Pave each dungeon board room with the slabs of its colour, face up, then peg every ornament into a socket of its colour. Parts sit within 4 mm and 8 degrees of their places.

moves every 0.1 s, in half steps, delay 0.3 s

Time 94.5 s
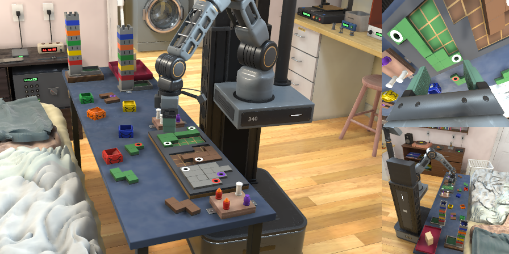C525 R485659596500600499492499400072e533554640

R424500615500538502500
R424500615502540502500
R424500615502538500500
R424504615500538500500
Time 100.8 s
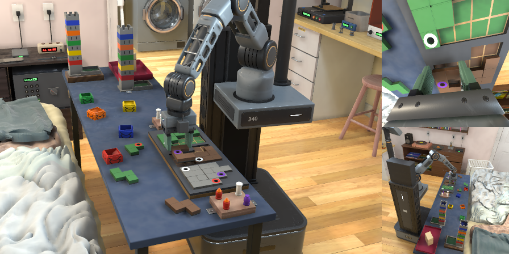C525 R496667570500600500594500534055e534564623

R500504500
R500508500
R500512498
R500512498
R500512500
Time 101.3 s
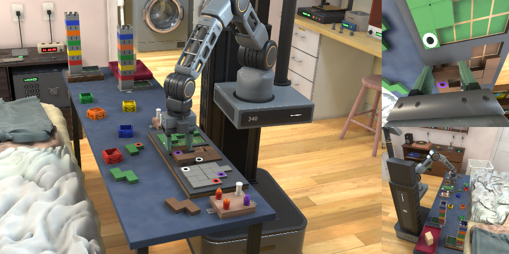C525 R496668570500600500594500533055e534564622

R500512500
R500512500
R500510500
hold
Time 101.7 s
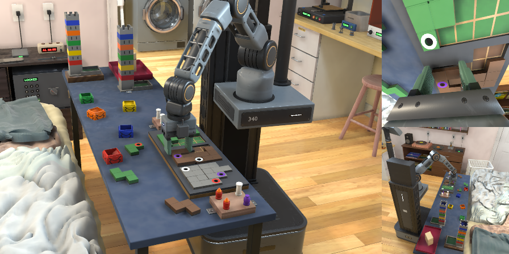C525 R496670570500600499594500533055e533565621

hold
hold
R500502500500500500510
R500502500500500500507
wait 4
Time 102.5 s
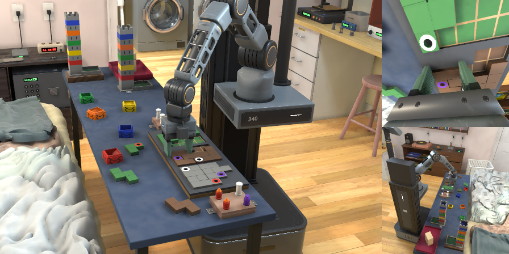C525 R496672570500600500594500533055e533566621

hold
hold
R500490500
R500478500
R502460500
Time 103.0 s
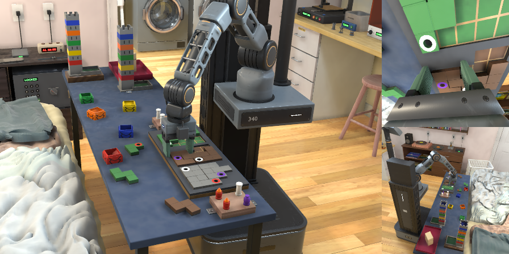C525 R496672570500600500594500533062e533566621

R502448500
R500452500
R498468500
R500486500
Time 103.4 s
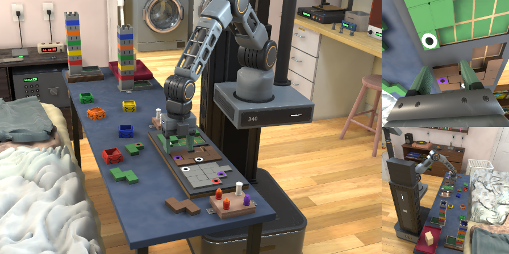C525 R496666570500600500594500533062e535562624

R500496500
hold
hold
R502500500 B503500499
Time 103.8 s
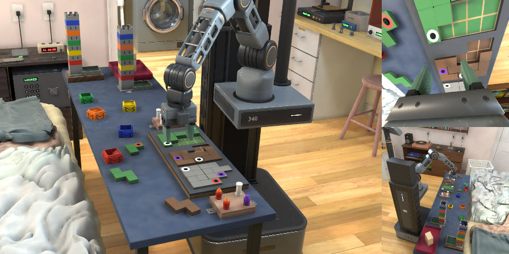C525 R496660570500600500594500533062e536561625

B512500499
B524500500
B536500500
B547500500
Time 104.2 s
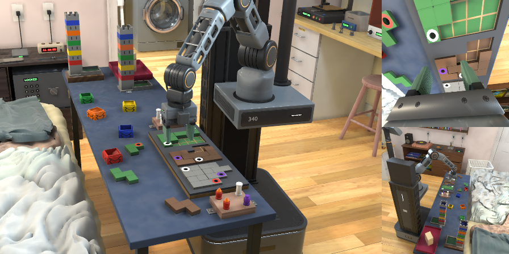C525 R496660568500600500594500533062e537560623

B556500500
B561500500
B564500500
B565500500
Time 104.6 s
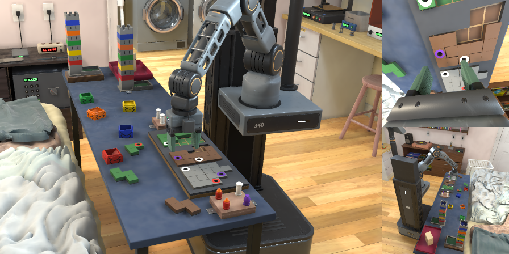C525 R501660550500600500594500533062e542560605

B563500500
B558500501
B551500501
B542500500
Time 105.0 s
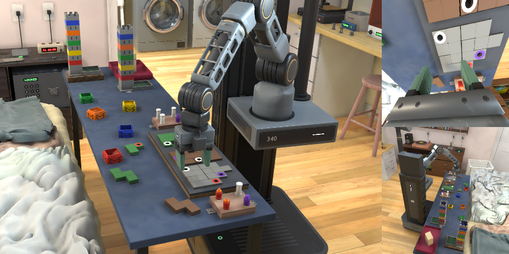C525 R508660523500600500594500533062e549561579

B530500500
B517500500
hold
hold
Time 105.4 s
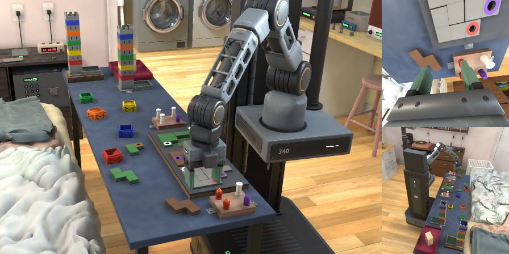C525 R513660505500600500594500533062e554561561

hold
hold
R500492500500502500510
R498484500500506500500
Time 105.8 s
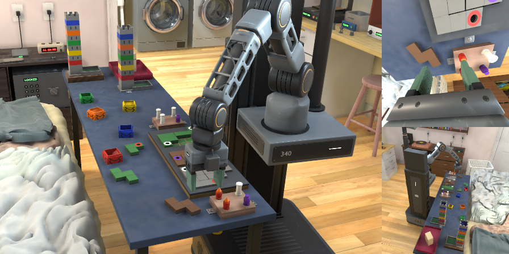C525 R514660504500600500594500533062e554561559

R490488498500516500500
R482500497500530500500
R472512497500548500500
R464520497500564500500
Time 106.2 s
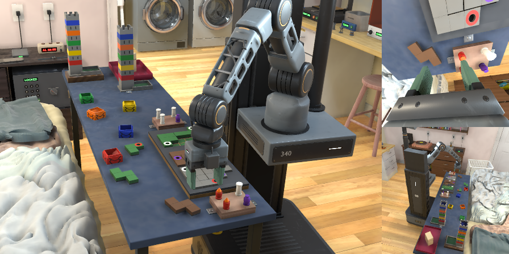C525 R513658504500600500596500528065e554560560

R456524495500576500500
R454526494500584500500
R454526494500586500500
R454526496500584500500
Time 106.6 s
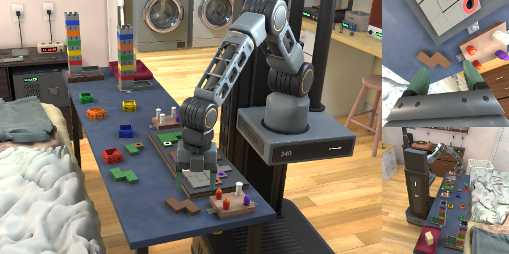C525 R505661503500600500599500484072e549564558

R460526495500574502500
R468524497500558502500
R478516497500540500500
R486510498498524500500
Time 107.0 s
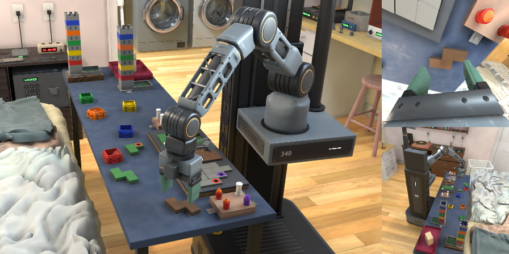C525 R496667502500600500572500431072e543571555

R494506500498512500500
hold
hold
hold
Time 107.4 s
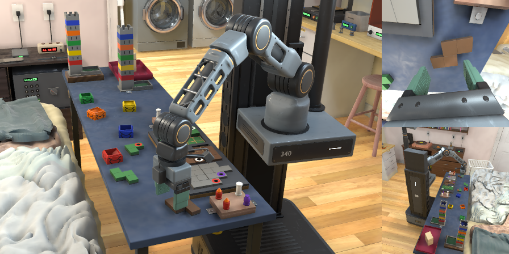C525 R493670502500600499556499417072e541574554

hold
R500506500
R502512500502500502500
R502516500
R502518500500500500473
R500516500
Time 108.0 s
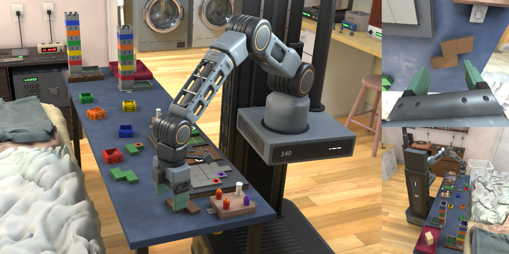C525 R492671502500600500556500417072e541575554

R498512500
hold
hold
hold
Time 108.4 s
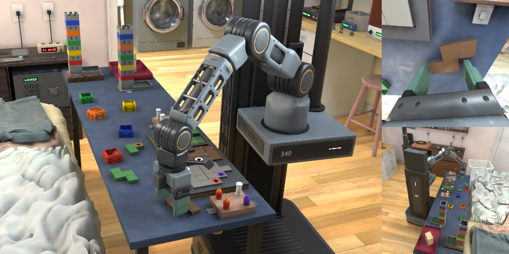C525 R493674502500600500556500417071e540577553

hold
hold
hold
hold
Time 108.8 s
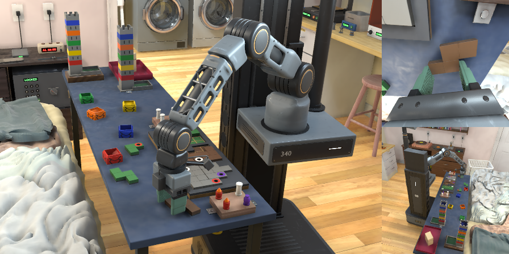C525 R492675502499600500556500417055e540577553

R502484502
R502468504500502500500
R505452518500512500500
R509450538500524500500
R516464566500540500500
R523484589502556498500
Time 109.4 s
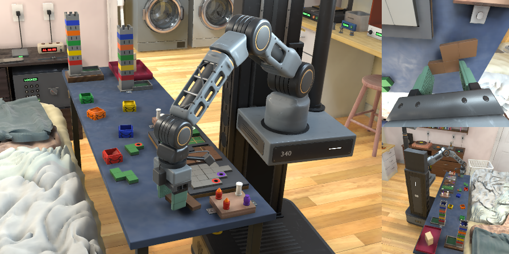C525 R493669503499600500553500415055e542573555

R526496609502570498500
R530498621500578500500
R532500629500580500500
R532500631500582500500
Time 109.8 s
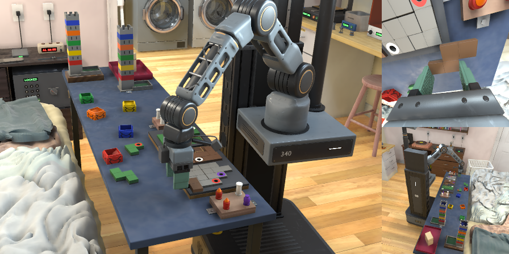C525 R497664521500600500516500401055e546561566

R532500629502582500500
R532500629502582500500
R532500629500580500500
R530504625500578500500
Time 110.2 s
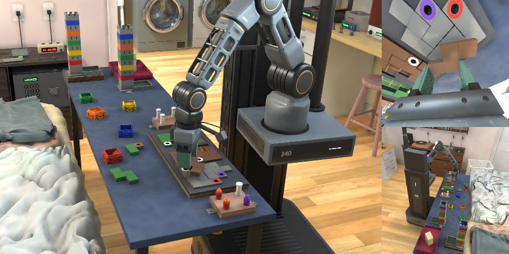C525 R504664549499600500457499410055e552551580

R526508609502570500500
R521512591502558498500
R514512564502538498500
R507508538502524500500
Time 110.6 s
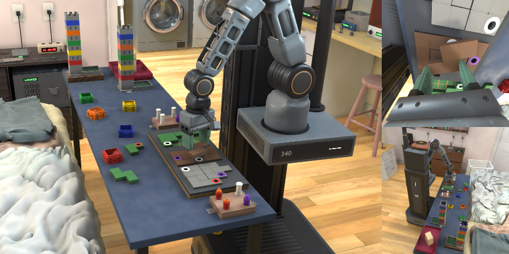C525 R511665575499600500415499447055e557546592

R503504516
hold
R500500500500500500500
hold
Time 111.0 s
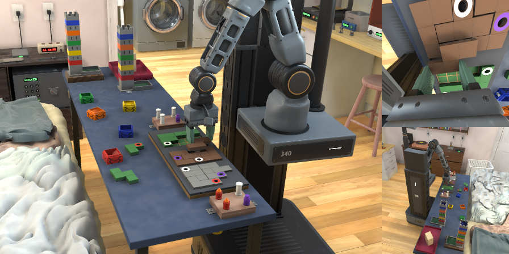C525 R513667584500600500406500466055e558546595

hold
R500504500
R502508500
R502512500
R500514500
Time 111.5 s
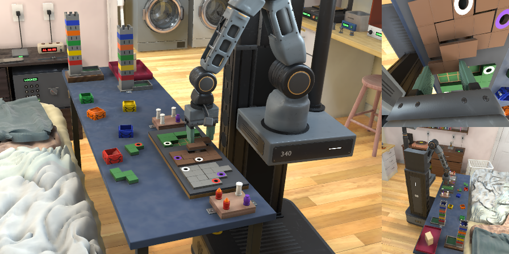C525 R514667584500600501406500466055e557546595

R500516500
R500514500
R500512500
R500508500
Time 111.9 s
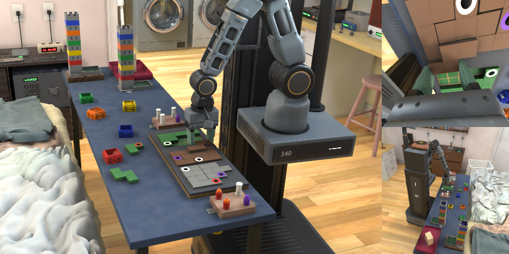C525 R514670584500600501406500466055e554547594

R500504500
hold
hold
R500502500500500500510
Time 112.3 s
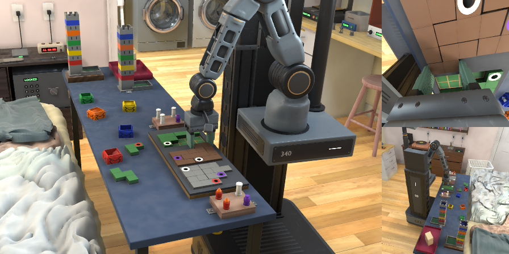C525 R514672584500600500406500466055e553548594

R500502500500500500507
hold
hold
hold
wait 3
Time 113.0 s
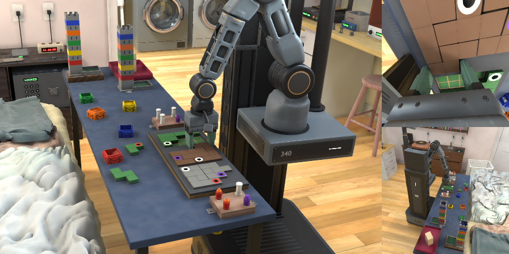C525 R514672584500600500406500466061e552548594

R500486500
R500474500
R496472500500504500500
R488478500500510500482
R472488501500524500500
R456496501500540500500
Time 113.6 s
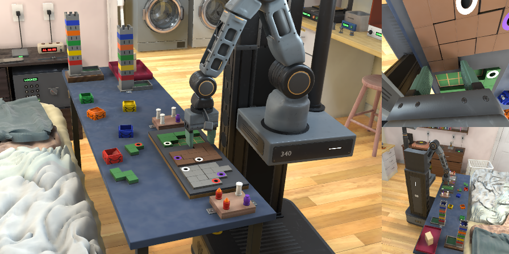C525 R514669584500600500406500466062e556546595

R432500502500558500500
R414500505500572500500
R402500505500582500500
R400502505500586502500
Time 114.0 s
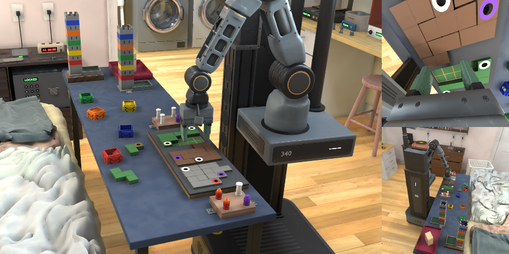C525 R506666584500600500401500488058e552548595

R398504505500588502500
R400506505500586502500
R414512503500574502500
R432514502500560502500
